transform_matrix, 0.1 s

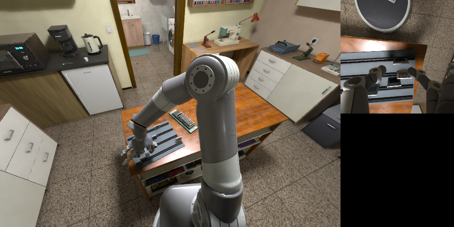R 388 285 94, -2 5 -100, -33 94 5, 57, tips 0 -41 176, 30 125 156, 0 39 179, -30 125 156. Camera 20 152 832, 68 -5 -73, -7 -100 0
matrix: -0.945 -0.327 -0.023 0.388 -0.328 0.943 0.049 0.285 0.005 0.054 -0.999 0.094; gripper: 0.057; thumb: 0.000 -0.041 0.176; index: 0.030 0.125 0.156; middle: 0.000 0.039 0.179; ring: -0.030 0.125 0.156

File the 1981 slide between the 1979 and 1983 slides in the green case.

matrix: -0.908 -0.419 -0.027 0.376 -0.420 0.906 0.055 0.295 0.002 0.061 -0.998 0.091; thumb: 0.000 -0.042 0.176; index: 0.030 0.126 0.156; ring: -0.030 0.126 0.156
